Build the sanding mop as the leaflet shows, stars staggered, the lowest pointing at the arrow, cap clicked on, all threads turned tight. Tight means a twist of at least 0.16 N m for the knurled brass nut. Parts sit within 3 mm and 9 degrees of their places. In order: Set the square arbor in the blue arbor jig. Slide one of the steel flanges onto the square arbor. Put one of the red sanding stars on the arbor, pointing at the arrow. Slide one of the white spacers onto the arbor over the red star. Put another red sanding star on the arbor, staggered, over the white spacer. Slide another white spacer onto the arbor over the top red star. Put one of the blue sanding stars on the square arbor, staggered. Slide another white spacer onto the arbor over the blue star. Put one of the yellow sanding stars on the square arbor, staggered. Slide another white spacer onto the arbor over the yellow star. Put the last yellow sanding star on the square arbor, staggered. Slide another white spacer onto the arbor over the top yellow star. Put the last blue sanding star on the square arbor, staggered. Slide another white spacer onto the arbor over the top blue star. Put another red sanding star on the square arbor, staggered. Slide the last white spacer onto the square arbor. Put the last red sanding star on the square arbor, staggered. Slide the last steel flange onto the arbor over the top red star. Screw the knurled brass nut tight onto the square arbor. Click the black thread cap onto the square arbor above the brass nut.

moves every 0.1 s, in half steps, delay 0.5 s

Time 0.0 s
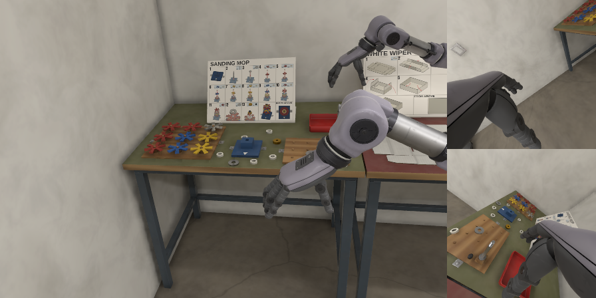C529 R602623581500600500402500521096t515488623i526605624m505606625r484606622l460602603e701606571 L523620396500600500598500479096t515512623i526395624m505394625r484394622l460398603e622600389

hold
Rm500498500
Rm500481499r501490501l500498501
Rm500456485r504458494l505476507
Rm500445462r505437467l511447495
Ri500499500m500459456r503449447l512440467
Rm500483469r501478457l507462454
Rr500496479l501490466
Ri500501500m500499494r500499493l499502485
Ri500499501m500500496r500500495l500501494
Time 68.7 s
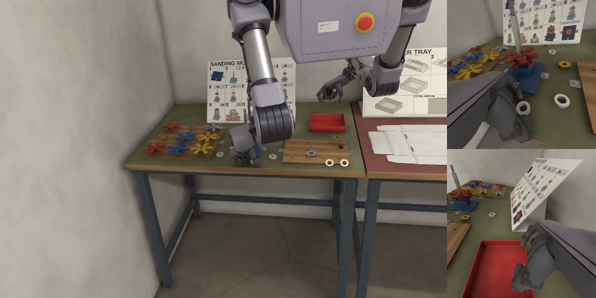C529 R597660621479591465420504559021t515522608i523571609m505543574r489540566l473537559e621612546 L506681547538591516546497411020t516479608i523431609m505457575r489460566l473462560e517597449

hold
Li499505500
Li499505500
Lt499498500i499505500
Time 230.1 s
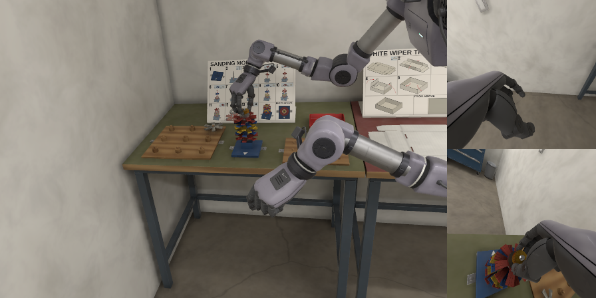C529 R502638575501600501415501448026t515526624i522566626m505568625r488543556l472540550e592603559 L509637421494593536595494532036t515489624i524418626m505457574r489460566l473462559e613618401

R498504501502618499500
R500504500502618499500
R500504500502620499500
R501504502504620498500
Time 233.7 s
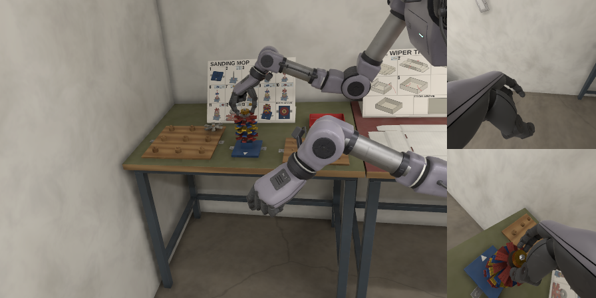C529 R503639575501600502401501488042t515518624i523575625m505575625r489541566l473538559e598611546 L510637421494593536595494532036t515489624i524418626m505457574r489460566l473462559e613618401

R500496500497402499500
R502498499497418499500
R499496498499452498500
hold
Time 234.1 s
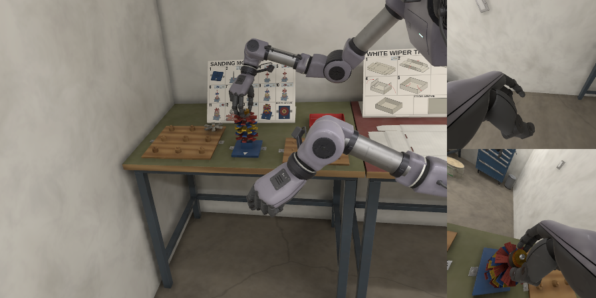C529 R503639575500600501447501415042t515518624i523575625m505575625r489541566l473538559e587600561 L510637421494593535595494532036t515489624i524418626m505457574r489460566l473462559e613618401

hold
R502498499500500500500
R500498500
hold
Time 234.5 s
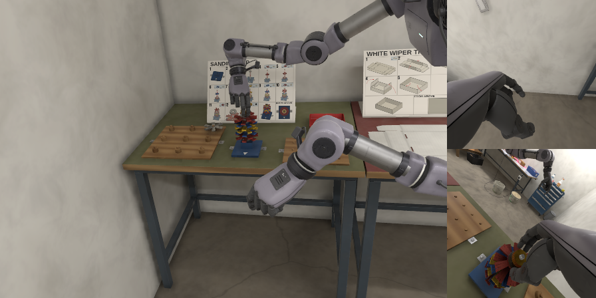C529 R503639575499600500508500400042t515518624i523575625m505575625r489541566l473538559e567582560 L509637421494593535595494532036t515489624i524418626m505457574r489460566l473462559e613618402

hold
hold
hold
hold
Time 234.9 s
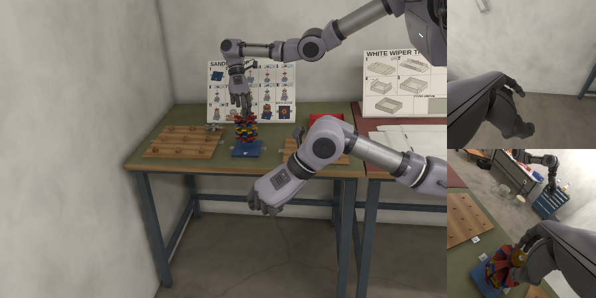C529 R503638575500600500511500401042t515518624i523575625m505575625r489541566l473538559e564578559 L509637421494593535595494532036t515489624i524418626m505457574r489460566l473462559e613618401

R501500502500502500500t500502500i500497500m500499501
Rt500505500i499494500m500495501
R502502499500504500500t500509500i499491500m500492500
R499500498500504500500t500511500i499495500m500490500
R500500500500504500500t500503500i499494500m500494500
R500500500500512500500t500502499i500498499m500498499
R500502500500542500500t501510497i500494498m500495497r500500498l500500498
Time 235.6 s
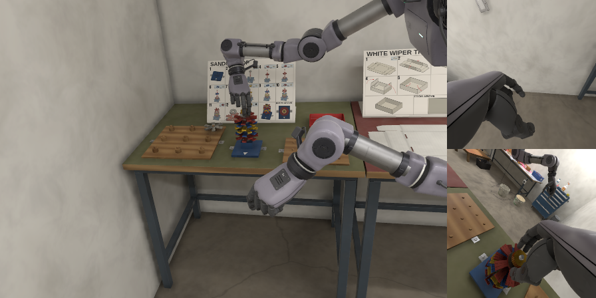C529 R503638576500600500510500400040t515519624i523574625m505575625r489541566l473538559e565579560 L509637421494593535595494532036t515489624i524418626m505457574r489460566l473462559e613618401

R500502500500574500500t502519495i499492498m500492496r500500497
R502500499500596500500t502520495i499492498m500491497l500500497
R501500497500608500500t502520495i499491498m500490497r500500497
R499500498499614503500i499490497r500500497l500500498
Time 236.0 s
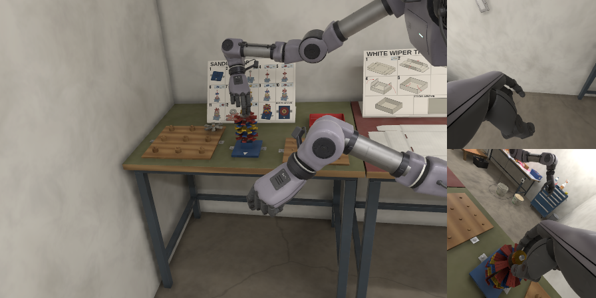C529 R503638575500600500507500400028t515524625i522567626m505568626r489541566l473538559e566580560 L509637421494593535595494532036t515489624i524418626m505457574r489460566l473462559e613618401

R497500499499616503500m500489496l500500498
R497500499499614503500r500500497l500500498
R497500499501616502500
R498500501503616501500t503519494r500501497l500501498
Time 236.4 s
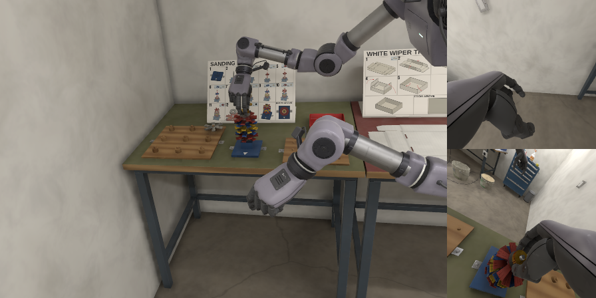C529 R503639575501600501455501411026t515526624i522566625m505568625r489541563l473538557e579593562 L509637421494593536595494532036t515489624i524418626m505457574r489460566l473462559e613618401

R498500501503616501500
R498500501503618501500
R498500501503616501500r500501499l500501498
R498498501504614498500
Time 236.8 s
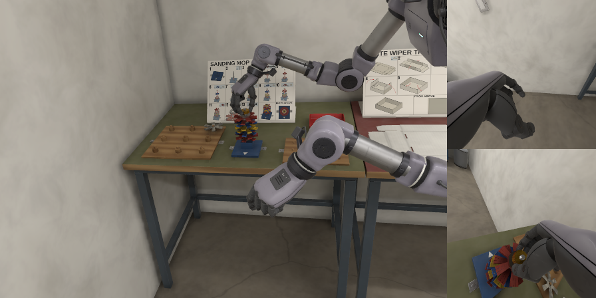C529 R503639575501600499404501471026t514526624i522566625m505568625r489541559l473538554e596607556 L509637421494593535595494532036t515489624i524418626m505457574r489460566l473462559e613618401

R498498501504616498500
R498500501502614499500
R498500501502614499500
R498498501501614497500
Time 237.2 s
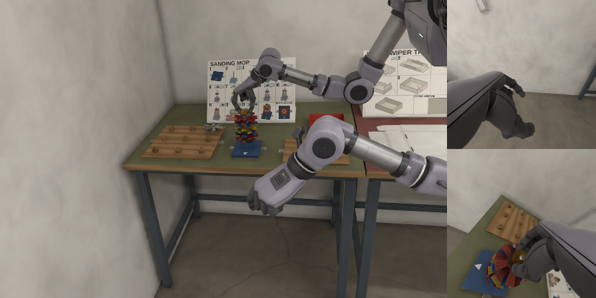C529 R503639575500600499413501550026t515526624i522566625m505568625r488542557l473539553e597612537 L509637421494593535595494532036t515489624i524418626m505457574r489460566l473462559e613618401

R498498501501616497500
R501498502503590497500
R503498501503544497500
hold
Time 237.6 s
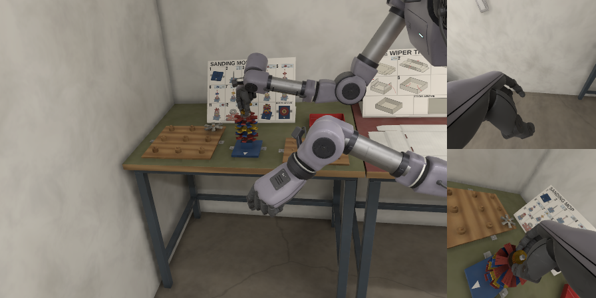C529 R502639575499600499476501597026t515526624i522566625m505568625r488542556l472539551e586607526 L509637421494593535595494532036t515489624i524418626m505457574r489460566l473462559e613618402

R502498499
R500498500500500500500
Rt502518495i499491498m500490497r500501499l500501500
Rt501509498i500496499m500495498
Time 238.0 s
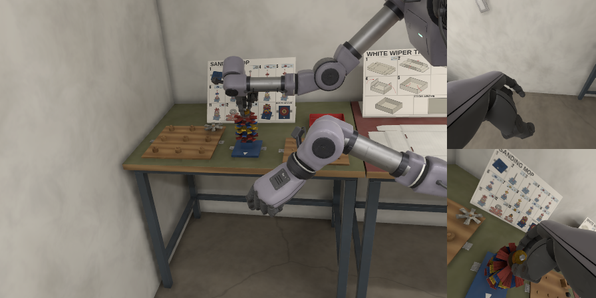C529 R502639576500600500544500590026t515526624i522566625m505568625r488542556l472539551e570595528 L509636421494593535595495532036t515489624i524418626m505457574r489460566l473462559e613618401

R501498502500496500500t500499500i500500499m500500499r500499500l500499500
Ri500501500m500501500r500499501l500499500
R500498500500496500500
R500498500500494500500t500500499i500501500m500501500
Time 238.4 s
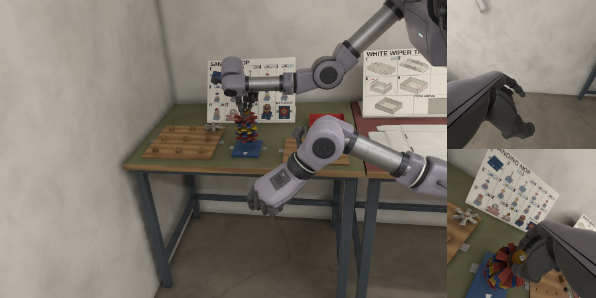C529 R502639576500600500545500589026t515526624i522566625m505568625r488542556l472540551e569594529 L509637421494593535595494532036t515489624i524418626m505457574r489460566l473462559e613618401

R500500500500490500500t500499500i500501500m500502500
R500500500500464500500t500495500i501506500m500505500r500500501l500500501
R499502498497426499500t500493500i501507500m500505500r500499505l500499504
R503502497499398498500t500495500m500504500r500499505l500499505
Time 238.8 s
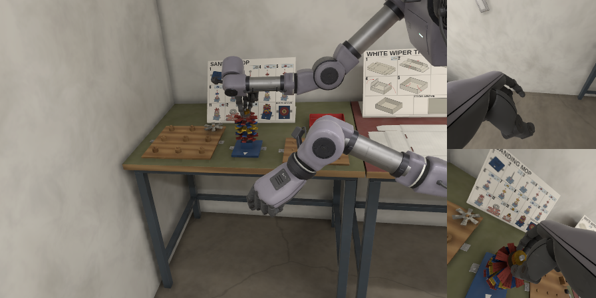C529 R502639576500600500543500590029t515524624i522567625m505569625r488542556l472539551e569594528 L509637421494593535595494532036t515489624i524418626m505457574r489460566l473462559e613618401

R504502498500388500500t500499500r500499506l500499505
R502500499501386502500r500499505l500499504
R500500500501386502500l500499503
R500500500501386502500l500500502
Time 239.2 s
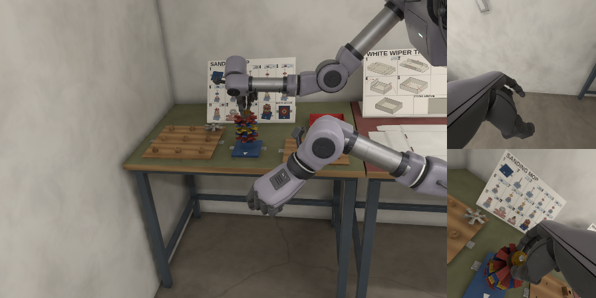C529 R502638576500600500526500597036t515521624i523571625m505573625r488542557l472539551e572597527 L509636421494593535595494532036t515489624i524418626m505457574r489460566l473462559e613618401

R500500500498386501500r500500501
R500498500498386501500
R502498499498384501500
R502498499498384501500
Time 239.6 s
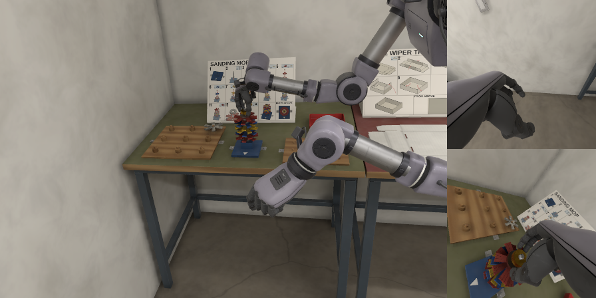C529 R503639575501600500450500586042t515518624i523575625m505575625r489540565l473538558e588608526 L509637421494593535595494532036t515489624i524418626m505457574r489460566l473462559e613618401

R502500499496384500500
R501498502496386500500
R501498502496384500500
R501498502497384499500
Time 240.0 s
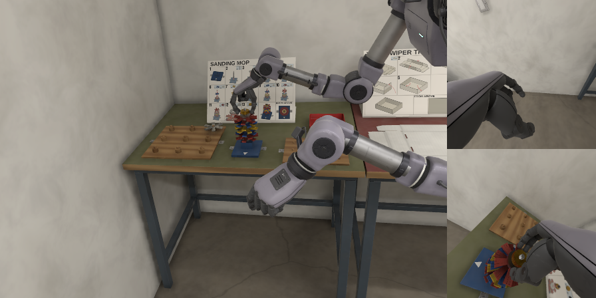C529 R503639575501600501403501524042t515518624i523575625m505575625r489540566l473538559e597612538 L509637421494593536595494532036t515489624i524418626m505457574r489460566l473462559e613618401

R499498503497386499500
R498496501497390499500
R498496501497404499500
R502498499498416496500
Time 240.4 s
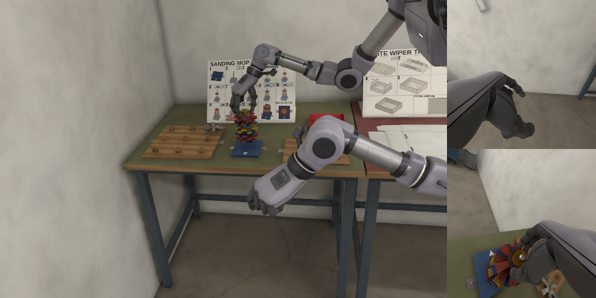C529 R503639575500600501416501445042t515518624i523575625m505575625r489540566l473538559e595606556 L510637421494593535595494532036t515489624i524418626m505457574r489460566l473462559e613618401

R501498497498446496500
R501496497499476498500
hold
hold
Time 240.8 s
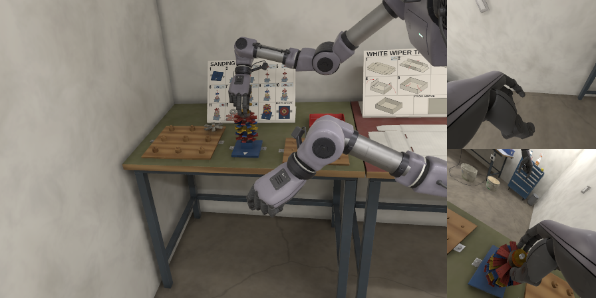C529 R503639576499600501478501402042t515518624i523575625m505575625r489540566l473538559e577592562 L509637421494593535595494532036t515489624i524418626m505457574r489460566l473462559e613618401

Rt500501500i500499500m500498500
R500498500500504500500t500505500i500495500m500494500
Rt500508500i499492500m500491500
R502500499499504498500t500510500i499490500
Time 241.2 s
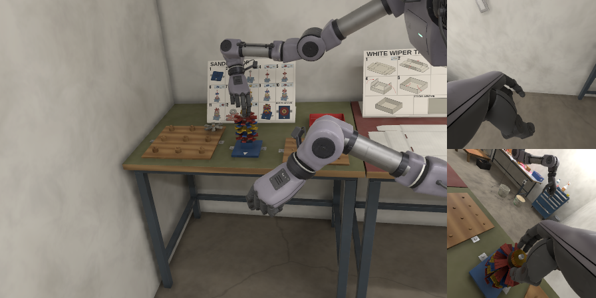C529 R503639576500600500511500401042t515518624i523575625m505575625r489540566l473538559e564578560 L509637421494593535595494532036t515489624i524418626m505457574r489460566l473462559e613618401

R500500500500504500500t500505500i500495500m500494500
R498500501500512500500t500498500m500500499
R500502500500542500500t500507498i500497499m500495498r500500499
R500502500500574500500t501515496i500494498m500492497r500500497l500500498
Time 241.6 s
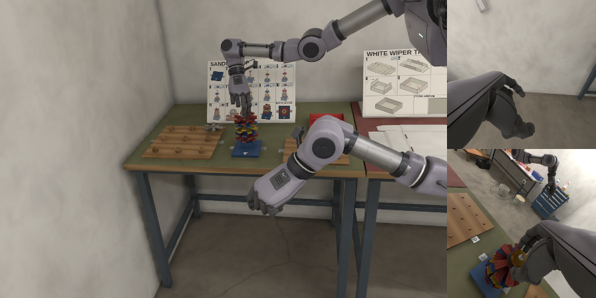C529 R503638576500600500509500400036t515521624i523572625m505572626r489540566l473538559e565579560 L509637421494593535595494532036t515489624i524418626m505457574r489460566l473462559e613618401

R502502499500596500500t502521494i499491497m500490496
R501502497500606500500m500490497r500500497l500500497
R499500498501616502500i499491498r500500497
R499500498501616502500t503519495l500500498
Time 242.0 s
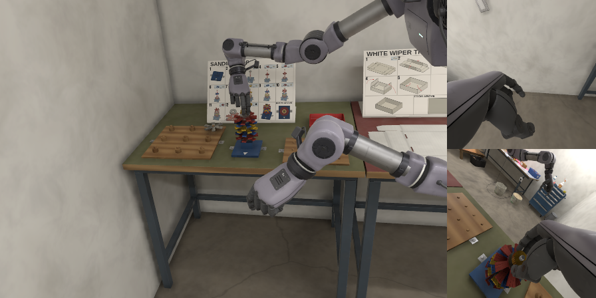C529 R503638575500600500502500400029t515523625i522566625m505569626r489540566l473538559e566580560 L509637421494593535595494532036t515489624i524418626m505457574r489460566l473462559e613618401

R499500498499618503500r500500497l500500498
R497500499501614502500
R498500501501616502500i499490497r500501497l500501498
R498500501503614501500
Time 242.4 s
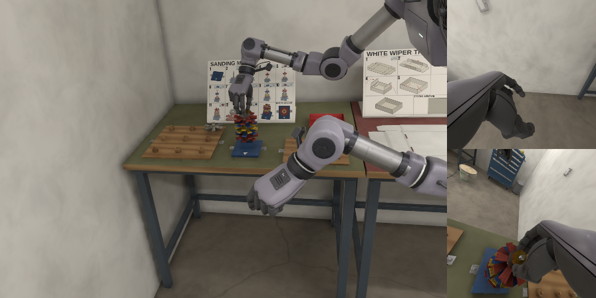C529 R503639575501600501439501421026t514526624i522566625m505567625r489540562l473538556e584597562 L509637421494593536595494532036t515489624i524418626m505457574r489460566l473462559e613618401

R498500501503618501500r500501498l500501498
R498500501502616499500
R498500501502618499500
R498500501504616498500r500501499l500501499
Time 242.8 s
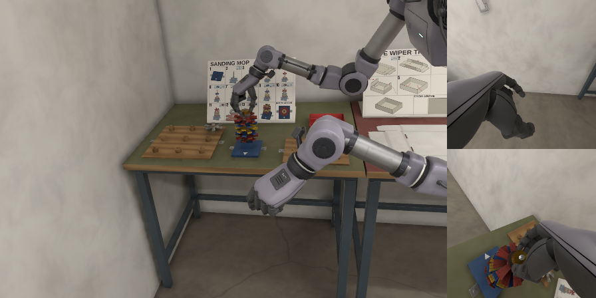C529 R503639575501600499400501490026t515526624i522566625m505567625r489540559l473538554e598609551 L510637421494593535595494532036t515489624i524418626m505457574r489460566l473462559e613618401

R498500501504616498500
R498500501502616499500
R500500500501618497500
R500500500501616497500
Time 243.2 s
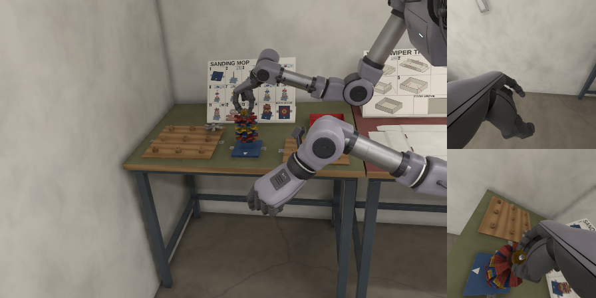C529 R503639575500600498425501566026t515526624i522566625m505567625r488542557l473539552e595612533 L509637421494593535595494532036t515489624i524418626m505457574r489460566l473462559e613618401

R501498502501586497500
R503498501501542497500
hold
hold
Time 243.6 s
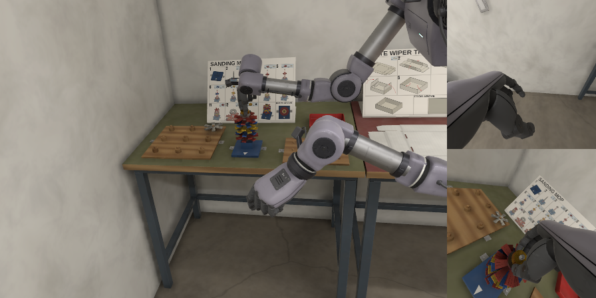C529 R502639576499600499497501600026t515526624i522566625m505567625r488543556l472540551e582605526 L509637421494593535595494532036t515489624i524418626m505457574r489460566l473462559e613618402

Rt503518495
Rt501509498i500496499m500496499
R500500500500496500500t499500500i500501500m500500501
Rt500499500m500501500
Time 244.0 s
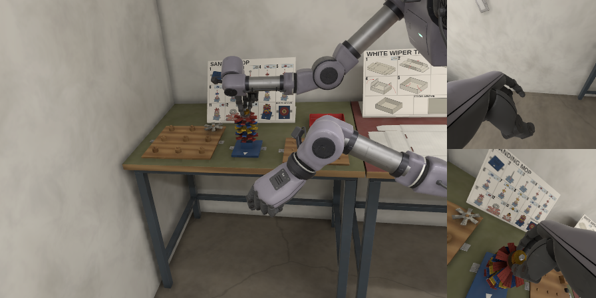C529 R502639576500600500545500590026t515526624i522566625m505567625r488543556l472540551e569594529 L509637421494593535595494532036t515489624i524418626m505457574r489460566l473462559e613618401

R500500500500494500500
R500500500500492500500t500499500i500501500m500501499
R500500500500484500500i500502500m500502500
R499500498500450500500t499495500i501506500m500506500r500500501l500500501
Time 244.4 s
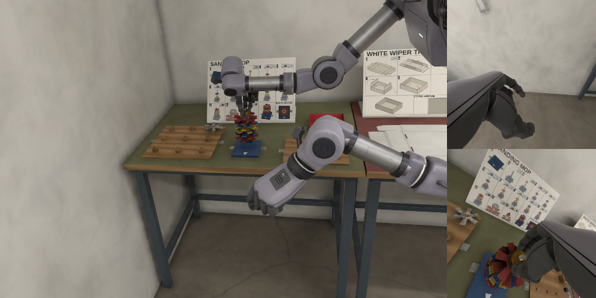C529 R502639576500600500544500590027t515525624i522567625m505567626r488543556l472540551e569594529 L509637421494593535595494532036t515489624i524418626m505457574r489460566l473462559e613618401

R499500498500412500500t499494500i501507500m500507500r500499505l500499504
R503502497500392500500t500496500m500505500r500497506l500499504
R502500499500386500500i500502500r500498507l500499505
R500500500501386502500r500499505l500499504
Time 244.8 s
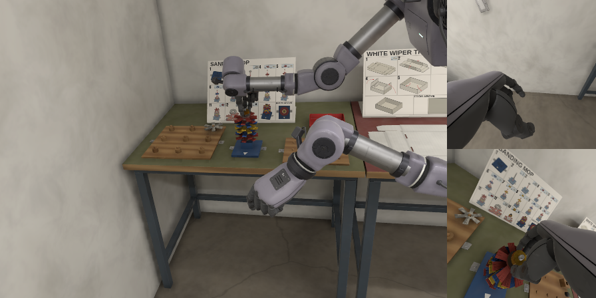C529 R502639576500600500539500592030t516523624i522568625m505569626r488543556l472540551e570595528 L509637421494593535595494532036t515489624i524418626m505457574r489460566l473462559e613618401

R500500500501386502500l500499503
R504500500498384501500r500500502l500499502
R503498501498386501500
R500498500499386503500
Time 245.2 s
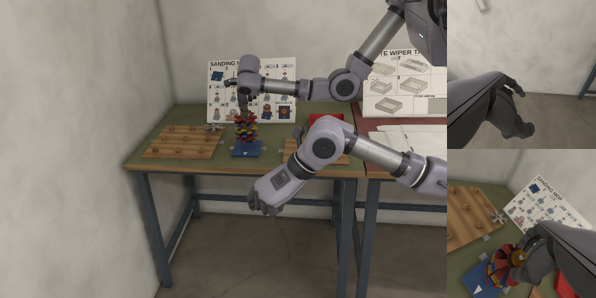C529 R502639575501600499480501598042t515518624i523575625m505576626r489540561l473539555e581604525 L510637421494593535595494532036t515489624i524418626m505457574r489460566l473462559e613618401

R500500500498384501500
R502500499497386499500
R501498502496388500500
R501498502496384500500
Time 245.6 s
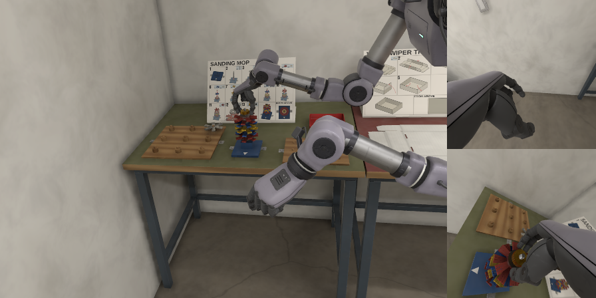C529 R503639575501600500415501553042t515518624i523575625m505576626r489540566l473538559e594611532 L510637421494593535595494532036t515489624i524418626m505457574r489460566l473462559e613618401

R501498502496384500500
R500496500496386500500
R501496502497386499500
R499498503497396499500
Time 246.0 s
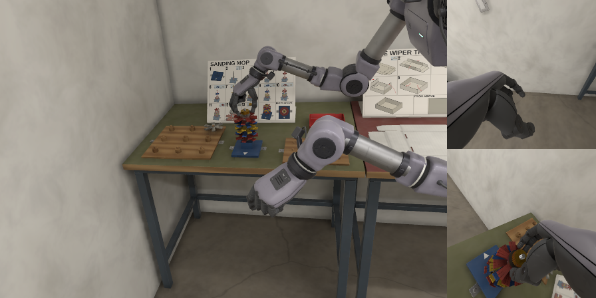C529 R503639575501600501403501476042t515518624i523575625m505576626r489540566l473537559e598610550 L510637421494593536595494532036t515489624i524418626m505457574r489460566l473462559e613618401

R498498501497406499500
R501496497499426498500
R503496497499458498500
hold
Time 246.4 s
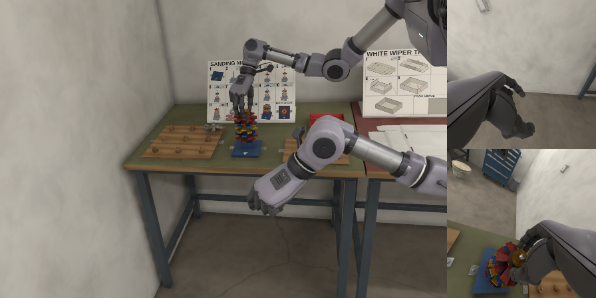C529 R503639575500600501451501413042t515518624i523575625m505576626r489540566l473537559e586599561 L509637421494593535595494532036t515489624i524418626m505457574r489460566l473462559e613618401

hold
hold
Rt500503500i500497500m500496500
R498498501500502500500t500506500i499494500m500493500
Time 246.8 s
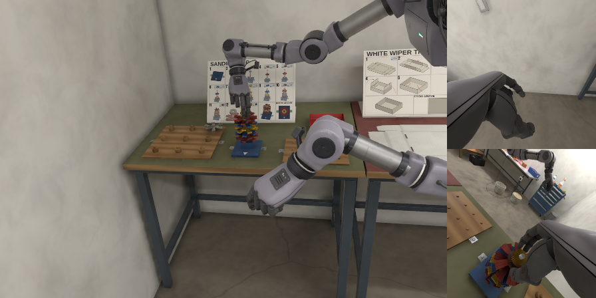C529 R503639576499600500508500400042t515518624i523575625m505576626r489540566l473537559e566581560 L509637421494593535595494532036t515489624i524418626m505457574r489460566l473462559e613618402

R500500500500504500500t500509500i499491500m500490500
R500500500500504500500t500510500i500495500m500494500
R500500500500504500500t500504500i500495500
R500500500500512500500i500498499m500497498
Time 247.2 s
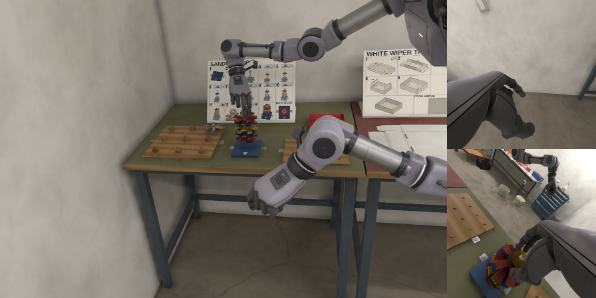C529 R503639575500600500510500401042t515518624i523575625m505576626r489540566l473537559e564578560 L509637421494593535595494532036t515489624i524418626m505457574r489460566l473462559e613618401

R500502500500542500500t501510497i500494498m500493497r500500498l500500498
R500502500500574500500t502518495i499491498m500490496r500500497
R502502499500596500500t502518495i499491498l500500497
R501502497500608500500t502519494i499490497m500490496r500500497
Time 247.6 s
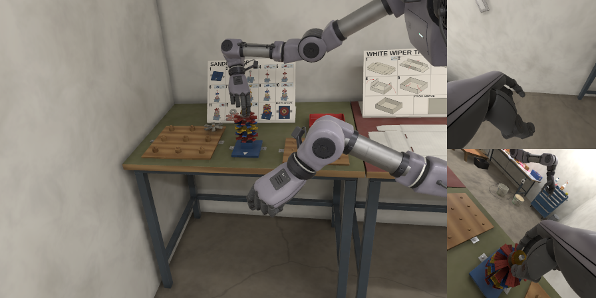C529 R503639575500600500508500400028t515525625i522568626m505568626r489540566l473537559e565579560 L509637421494593535595494532036t515489624i524418626m505457574r489460566l473462559e613618401

R499502498501612502500i499490497r500500497l500500498
R499500498501616502500l500500498
R499500498499616503500m500490497r500500497l500500498
R497500499501616502500
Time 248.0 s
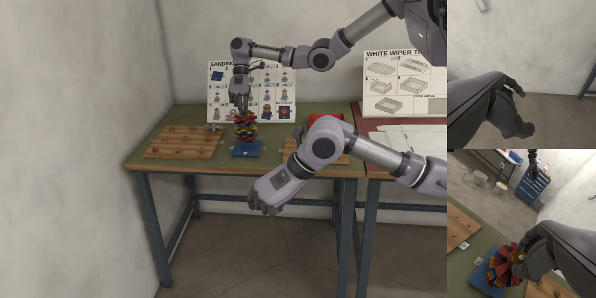C529 R503639576501600500472501404026t515526624i522567625m505567625r489540564l473538558e574588561 L509637421494593535595494532036t515489624i524418626m505457574r489460566l473462559e613618401

R498500501501614502500r500501497l500501498
R497500499503618501500
R498500501503618501500
R498500501502614499500t503519495r500501499l500501498
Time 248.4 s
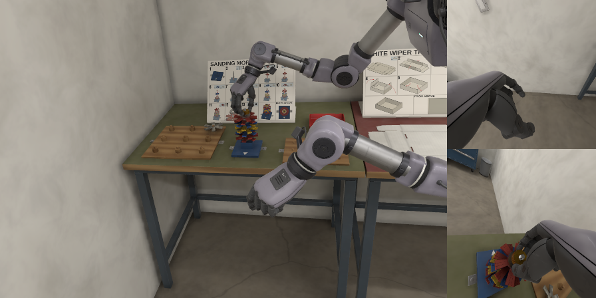C529 R503639575501600500412501453026t514526624i522566625m505567625r489540560l473538555e593604558 L509637421494593535595494532036t515489624i524418626m505457574r489460566l473462559e613618401

R498500501502616499500
R498500501504616498500
R498500501504614498500r500501499l500501499
R498500501501616497500
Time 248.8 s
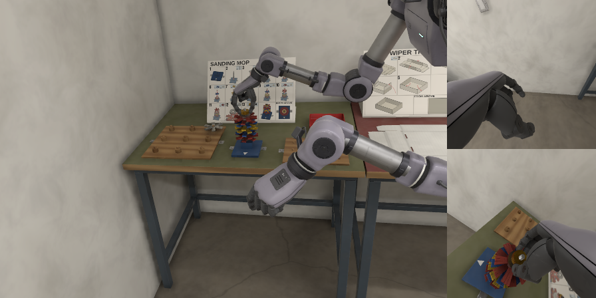C529 R503639575500600499405500531026t514526624i522567625m505567625r488541557l473538553e598612542 L510637421494593535595494532036t515489624i524418626m505457574r489460566l473462559e613618401

R498500501501614497500
R498498501501614497500
R500498500503586497500
R500498500501542497500
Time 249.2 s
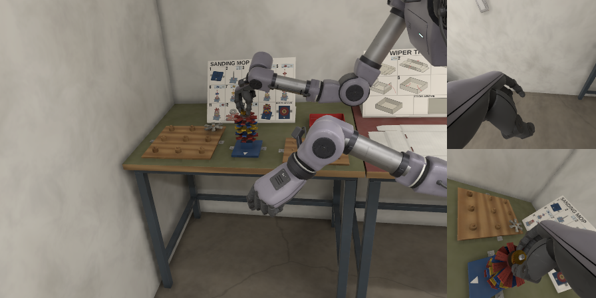C529 R502639575499600499458501591026t515526624i522566625m505567625r488542556l472539551e590609527 L509637421494593535595494532036t515489624i524418626m505457574r489460566l473462559e613618402

hold
hold
R500498500t503516496i499492498m500492497
Rt503513497i499494499m500493498
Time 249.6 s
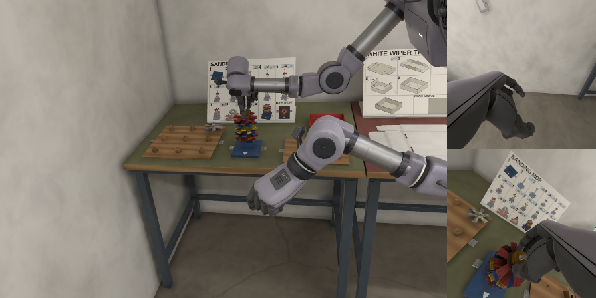C529 R502639576499600499535501594026t515526624i522566625m505567625r488543556l472540550e573598527 L509637421494593535595494532036t515489624i524418626m505457574r489460566l473462559e613618402

Rt502509498i500496499m500495499
R498498501500498500500t500503500i500498500m500499500
R498500501500496500500t499500500i500500499m500500499
R500500500500496500500t499500500m500501500
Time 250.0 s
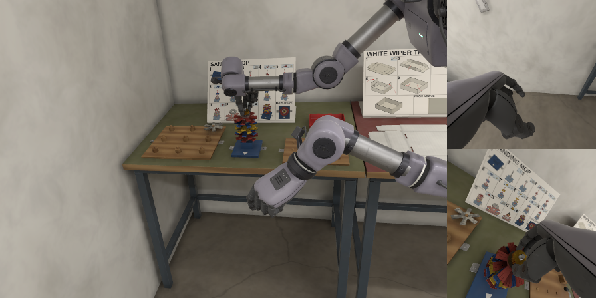C529 R502639576500600500545500589026t515526624i522566625m505567625r488543556l472540550e569594529 L510637421494593535595494532036t515489624i524418626m505457574r489460566l473462559e613618401

R500500500500494500500t500500499i500501500
R500500500500492500500t500499499i500501500m500501500
R500500500500482500500t500497499i500503500m500503499
R499500498500446500500t500493500i501506500m500508499r500499503l500499503
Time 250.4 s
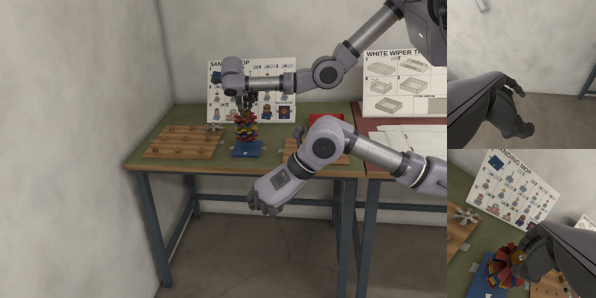C529 R502639576500600500544500590028t515524624i522567625m505567626r488543556l472540550e569594529 L510637421494593535595494532036t515489624i524418626m505457574r489460566l473462559e613618401

R499502498500408500500t500495501r500499505l501498505
R503502497500390500500i500504500m500504500r500499506l501497506
R504500498500386500500t500500501r500499506l500499505
R500498500501386502500t500501500r500499505l500500504
